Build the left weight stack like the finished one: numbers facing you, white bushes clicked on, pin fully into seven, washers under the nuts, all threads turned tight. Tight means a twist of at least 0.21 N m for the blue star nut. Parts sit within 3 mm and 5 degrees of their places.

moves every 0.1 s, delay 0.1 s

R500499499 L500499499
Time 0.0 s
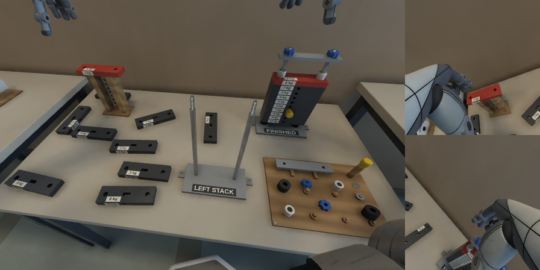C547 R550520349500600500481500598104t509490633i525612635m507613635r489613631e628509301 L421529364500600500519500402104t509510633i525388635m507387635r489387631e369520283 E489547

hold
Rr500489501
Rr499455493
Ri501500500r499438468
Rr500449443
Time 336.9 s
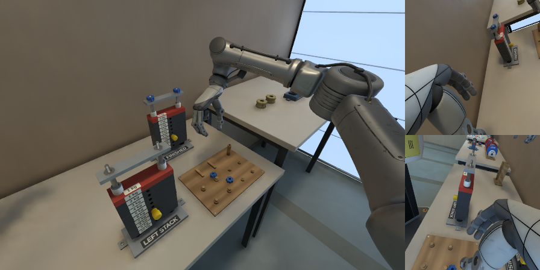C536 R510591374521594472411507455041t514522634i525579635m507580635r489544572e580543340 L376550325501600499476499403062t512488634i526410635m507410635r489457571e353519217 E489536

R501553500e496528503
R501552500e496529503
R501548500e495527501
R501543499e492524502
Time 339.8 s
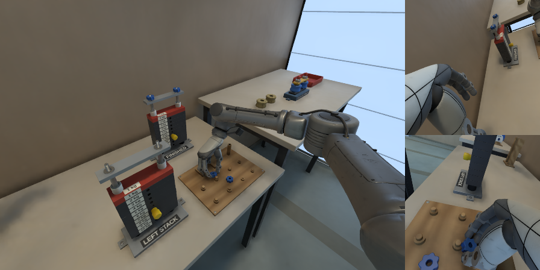C536 R512636370518594472411504455023t515530635i526569635m507571635r489543572e583565339 L376550325501600499476500403062t512488634i526410635m507410635r489457571e353519217 E489536

Rt502521494i499493498m499491498r500500497
R501498499t502521493i499491497m499489496r500500497
R501492499t502520494i498490497r500500497
R500485499t501516495i498492498m500491497r500500497e500490500
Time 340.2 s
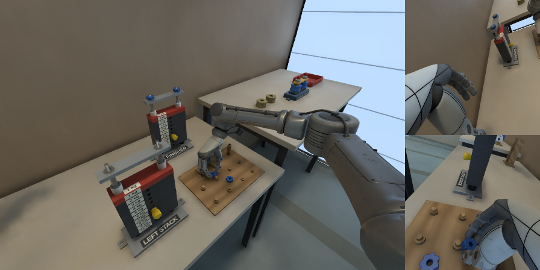C536 R512635370518594472411504455020t516534634i526570635m506570635r489543568e583565339 L376550325501600499476499403062t512488634i526410635m507410635r489457571e353519217 E489536

R493477499501498501500t501513496i499493498m500493498r500500497e495486502
R485471498502495501500t501514496r500500497
R477465497502492501500t501514496r500501497
R472459498502489501500t501514496r500501497
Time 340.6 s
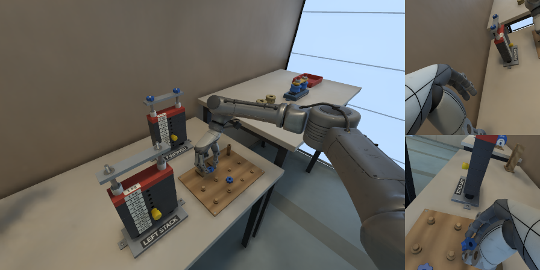C536 R508626370519595474413504451020t516534634i526570635m506570636r489544564e582561340 L376550325501600499476500403062t512488634i526410635m507410635r489457571e353519217 E489536

R469457498502487502500t501514496r500501497
R468456497502485503500t500514496r500501498e462479507
R469456496503484503500t500514496e460477506
R469455496503483503500t500514496r500502499e457479504
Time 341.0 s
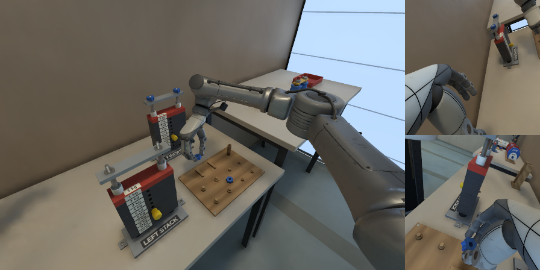C536 R495609370520596481424503435020t516534634i526570635m506570636r489545561e570553342 L376550325500600499476499403062t512488634i526410635m507410635r489457571e353519217 E489536

R469457496502482504500t500514496e457483500
R471459495502482504500t500514496e456481499
R472461492502482504500t500516495m500492497e458481496
R472462489502482504500t500514496e460481493
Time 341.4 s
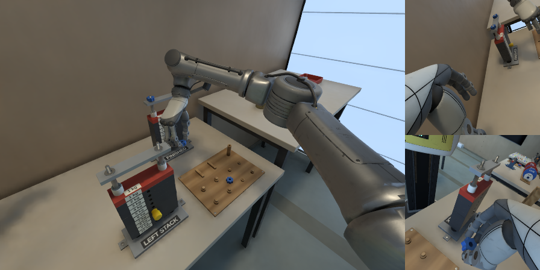C536 R482592368518598490443502418020t516534634i526570635m506570636r489547560e554544343 L376551325501600499476499403062t512488634i526410635m507410635r489457571e353519217 E489536

R473463485502482504500t500515496
R474465480502482504500t500514496
R475468475501482505500t500515496
R476470470501482505500t500514496m500493497
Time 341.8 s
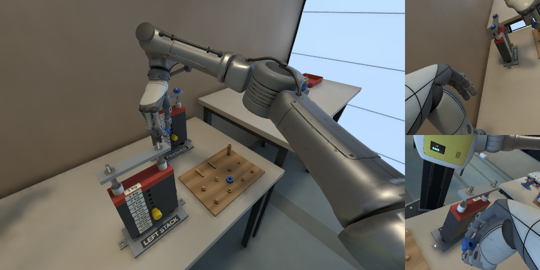C536 R470577362514599497466502406020t516533634i526570635m507570635r489547560e540536341 L376550325501600499476499403062t512488634i526410635m507410635r489457571e353519217 E489536

R478473464501482505500t500515496m500492497
R480476459500482504500t500515495e482486492
R482480454499482504500t500517495i499492498
R483483452499483504500t500519494m500491497
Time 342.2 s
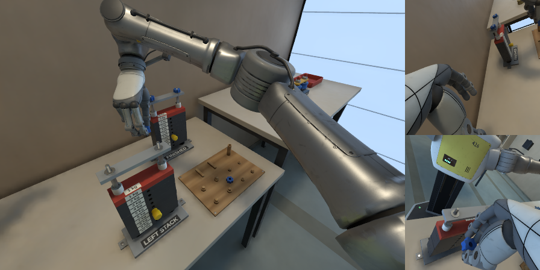C536 R460566347508600500492501400020t516533634i526570635m507570635r489547560e532531338 L376550325501600499476499403062t512488634i526410635m507410635r489457571e353519217 E489536

R486488450499485504500t500520493i498491497m500490496
R489491449499486504500t500520493e492496496
R491493451499488504500t500519494
R493495455498491503500t500519494
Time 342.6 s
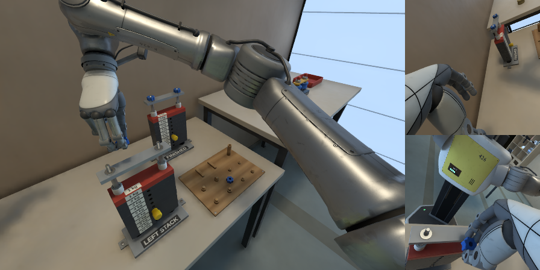C536 R454561327502600501514501401020t516534634i526570635m507570635r489547560e528528336 L376550325501600499476499403062t512488634i526410635m507410635r489457571e353519217 E489536

R496498465498494502500t500519494
R498499476499496501500t500519494
R500500488499498500500t500519494
Rt499513496i499493498m499493497
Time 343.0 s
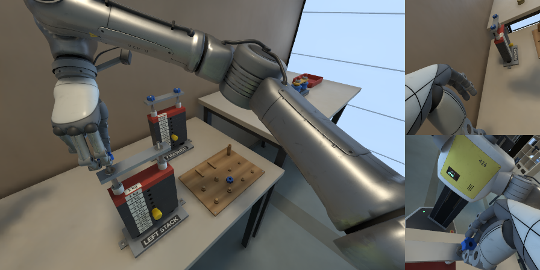C536 R452560314500600500523500403020t516534634i526570635m507570635r489547560e526528335 L377550325501600499476499403062t512488634i526410635m507410635r489457571e353519217 E489536

Rt499513496
Rt499513496m500493498
R501499499t499514496i499494498
Rt499514496e497506500
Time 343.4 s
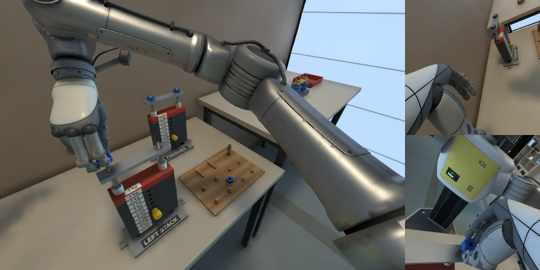C536 R452561314500600499523499403020t516533634i526569635m507570635r489547560e526528335 L376550325501600499476499403062t512488634i526410635m507410635r489457571e353519217 E489536

Rt499514496e495517502
Rt499514496e494521502
R501504500t499514496
R501508501t499514496e499504500
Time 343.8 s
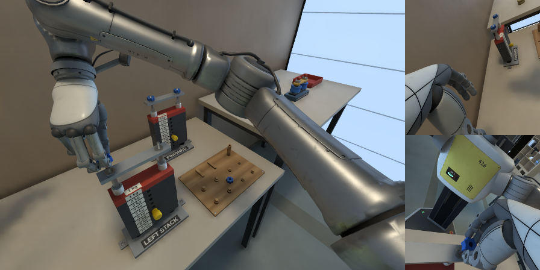C536 R451561314500600499523499403021t516533634i526570635m507570636r489547560e524533336 L376551325501600499476499403062t512488634i526410635m507410635r489457571e353519217 E489536

R501509501t499514496e501501500
R501508500t499514496
R501509499t499514496
R501509499501502501500t499514496
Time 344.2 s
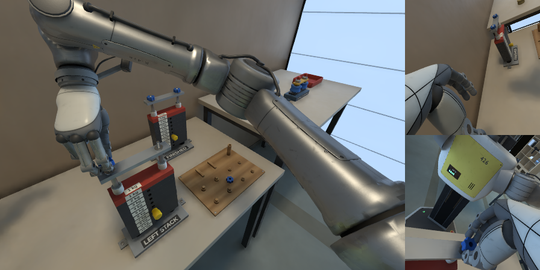C536 R451565314500600499523499403021t516533634i526570635m507570635r489547560e525535336 L377550325501600499476500403062t512488634i526410635m507410635r489457571e353519217 E489536

R502506499501509501500t499514496
R502501499500518500500t499514496
R502501499500533500500t499516495i499493498m499492497
R502501499500545500500t499518494
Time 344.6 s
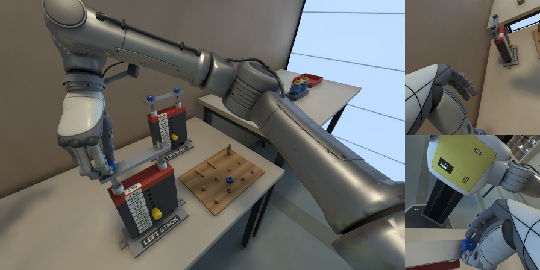C536 R451567314500600500505500400020t516533634i526569635m507569635r489547560e528536338 L377550325501600499476500403062t512488634i526410635m507410635r489457571e353519217 E489536

R503500499500551501500t500520494i498492498m499491497
R502500499500553501500t499520494m500491497
R502500498500554501500t499520494i499491498
R502500498500554501500t499519494
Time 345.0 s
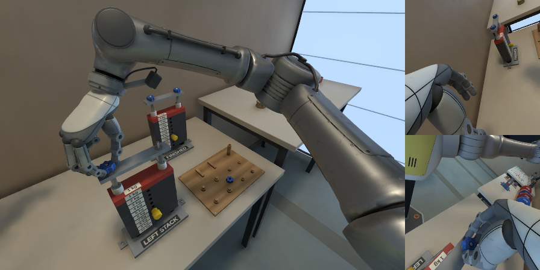C536 R451567314501600501437501422020t516533634i526569635m506569635r489547560e547533341 L376550325501600499476500403062t512488634i526410635m507410635r489457571e353519217 E489536

R502500498500553501500t499520494
R502500498500552501500t499520494
R502500498500553501500t499520494
R502501498500553501500t499520494
